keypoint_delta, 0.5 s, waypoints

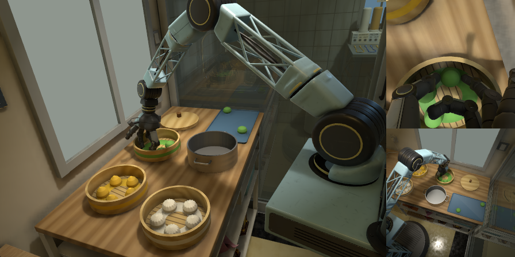R -266 615 1061, -18 98 -11, -67 -4 75, 47, tips 0 -35 175, 30 126 156, 0 35 179, -30 -25 119. Camera 654, -4 45 89, 100 8 0

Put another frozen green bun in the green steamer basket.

R500482500505501496496500505t500496500i500499500m500503499r500500500
